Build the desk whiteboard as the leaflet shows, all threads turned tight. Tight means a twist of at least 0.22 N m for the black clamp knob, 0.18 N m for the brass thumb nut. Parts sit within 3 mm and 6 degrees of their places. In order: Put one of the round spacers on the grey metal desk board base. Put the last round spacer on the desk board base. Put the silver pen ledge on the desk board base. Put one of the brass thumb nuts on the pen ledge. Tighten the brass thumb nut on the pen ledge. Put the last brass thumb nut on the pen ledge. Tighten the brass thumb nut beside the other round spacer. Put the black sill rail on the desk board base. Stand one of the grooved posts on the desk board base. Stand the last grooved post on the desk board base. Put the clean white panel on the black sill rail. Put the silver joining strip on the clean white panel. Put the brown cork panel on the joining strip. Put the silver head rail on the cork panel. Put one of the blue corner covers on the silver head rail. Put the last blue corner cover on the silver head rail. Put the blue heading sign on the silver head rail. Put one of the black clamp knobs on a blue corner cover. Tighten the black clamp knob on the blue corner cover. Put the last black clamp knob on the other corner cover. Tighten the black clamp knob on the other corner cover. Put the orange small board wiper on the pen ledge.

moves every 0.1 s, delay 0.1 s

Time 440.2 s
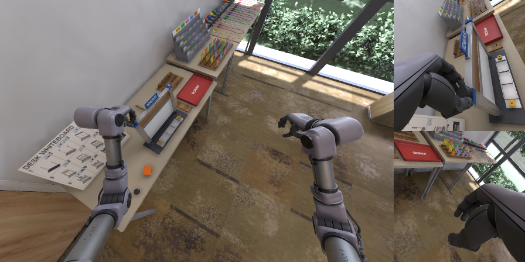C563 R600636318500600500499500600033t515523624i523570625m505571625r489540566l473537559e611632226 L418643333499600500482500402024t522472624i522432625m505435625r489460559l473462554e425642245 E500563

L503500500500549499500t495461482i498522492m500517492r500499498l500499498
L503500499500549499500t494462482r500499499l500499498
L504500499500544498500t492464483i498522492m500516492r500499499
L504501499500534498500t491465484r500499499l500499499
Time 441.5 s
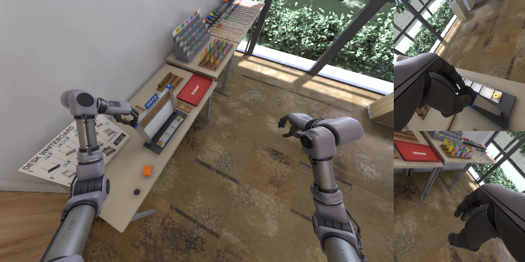C563 R600636318500600500499500600033t515523624i523570625m505571625r489540566l473537559e611632226 L418642334500600501410500457017t521467623i522435625m505435625r488458557l472460552e409628254 E500563

L504506498499496500500t494514501i501490501m500491500r500501506l500502505
Lt496512501m500495500r500500505
Lt498505500i500499500
Lt500500501r500500501
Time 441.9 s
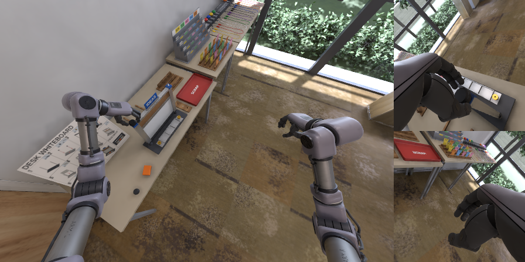C563 R601636318500600500499500600033t515523624i523570625m505571625r489540566l473537559e611632226 L419643333500600500412500453041t515481624i523425625m505426625r489460565l473463559e409629253 E500563

Lt501498500
hold
L500500500500496500500t501497499i500501500m500501500
L500500500500478500500t500496500
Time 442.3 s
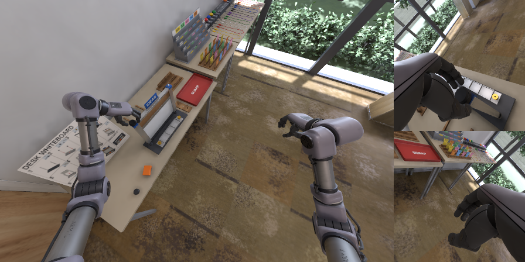C563 R601636318500600500499500600033t515523624i523570625m505571625r489540566l473537559e611632226 L419643333500600500413500451039t515480624i523426625m505426625r489460566l473463559e409630252 E500563

L499500501500458500500t501490498i500504499m500504499r500500498l500500499
L500500500500449500500t500501500i500501500m500500501r500500501l500500501
L501499500500451500500t500502500m500500501r500500501
L502499501501469500500t500504501r500500501l500500501
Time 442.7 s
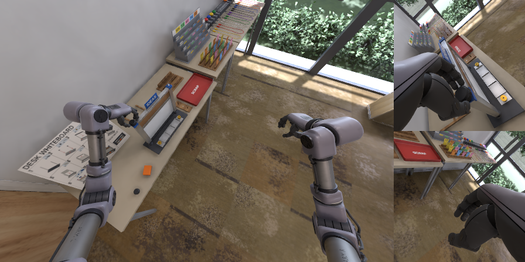C563 R600636318500600500499500600033t515523624i523570625m505571625r489540566l473537559e611632226 L419643333500600500455500410034t515477624i523428625m505427625r489460566l473463559e412636246 E500563

L501500501501489500500t500501501
hold
Lt500498500i500501500m500503500
Lt500495500i500505500m500506500
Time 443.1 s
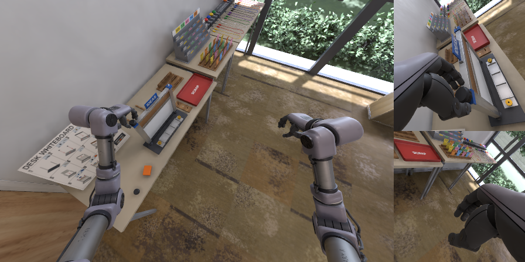C563 R600636318500600500499500600033t515523624i523570625m505571625r489540566l473537559e611632226 L419643333500600501473501404037t515479625i523428625m505427626r489460566l473463560e419640244 E500563

L500500500t500494500i499508500
Lt500499500i500505500m500506500
Lt500498499i500501500m500501499
Lt501481495i499507498m500508497r500500498l500500498
Lt504464487i499516495m500516493r500500497l500500497
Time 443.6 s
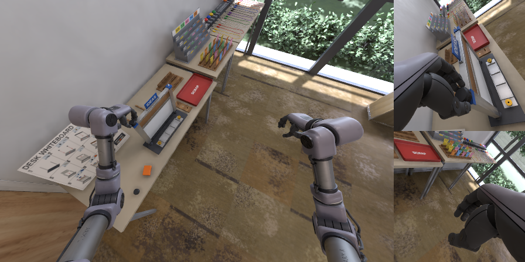C563 R601636318500600500499500600033t515523624i523570625m505571625r489540566l473537559e611632226 L419643333500600501473501404029t515477625i522433626m505433626r489460566l473463560e419640244 E500563

Lt506454478i498522491m500522489r500500497
L500499500500502500500t506456479r500500497l500500497
L500499501500512500500t507456479i498523492m500522490r500500497
L500499501500522501500i498522492r500500497l500500498
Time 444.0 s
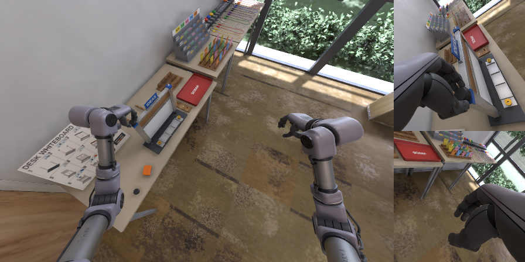C563 R601636318500600500499500600033t515523624i523570625m505571625r489540566l473537559e611632226 L419643333500600500469500405025t514473624i522434625m505434625r489460562l473463556e417639245 E500563

L500499501500528500500t506457479r500500497l500500498
L501500500500531499500t502459481i498522492m500520491r500499497l500499498
L502500499500533499500t498461482i498521492m500518491r500499497l500499498
L503500499500533500500t494463484m500517492l500499498
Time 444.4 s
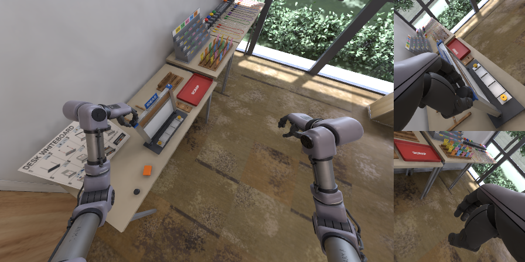C563 R600636318500600500499500600033t515523624i523570625m505571625r489540566l473537559e611632226 L418643334499600500437500422023t523472624i522433625m505436625r489460559l473462554e411635247 E500563

L503500498500530500500t491465485i498522492m500515492r500499498l500499498
L504501497499525499500t488467486m500514493
L503501497499516499500t486468487m500513493r500498499l500499499
L503504496499507499500t501473488i498521494m500514493l500499499
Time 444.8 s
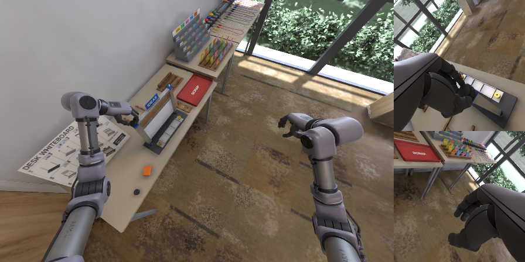C563 R600636318500600500499500600033t515523624i523570625m505571625r489540566l473537559e611632226 L418642334499600501411500454016t518466622i522432625m505439625r488458556l473461552e409629254 E500563

Lt507475489i499516495m500511494
Lt510482493i499513497m500508496
L501505494t509484494i499511497m500507496
L501506493498499500500t508491497i500506498m500502498r500501502l500501502
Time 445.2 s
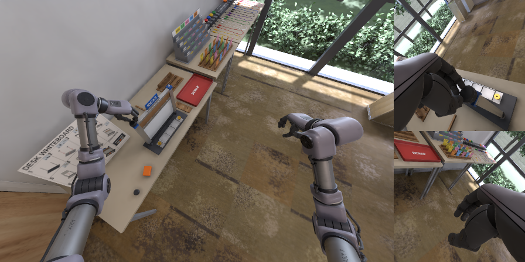C563 R600636318500600500499500600033t515523624i523570625m505571625r489540566l473537559e611632226 L419642335500600502409501459007t507462621i522437624m505442624r488457556l472460551e410628255 E500563

L501507491498496500500t505506502i500496500m500491501r500503506l501502505
L501507491498495501500t504517503i501489501m500485502r500502506l500501506
L502507492498496501500t504519503i501489501m500484502r500502507l500500506
L503506495499497500500t507517502i501489501m500491501r500501505l500501504
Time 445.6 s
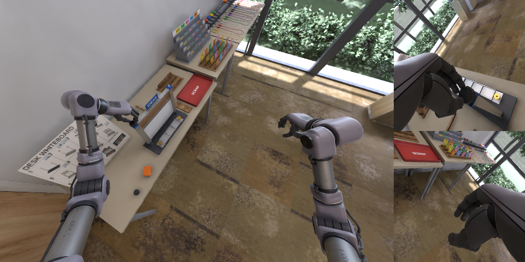C563 R600636318500600500499500600033t515523624i523570625m505571625r489540566l473537559e611632226 L419642334500600501411500455019t508468622i522434624m505434624r489459561l473462555e409629253 E500563

Lt508510501i500496500m500497500
Lt504502501i500499500
Lt501497500i500502500
Lt499496500
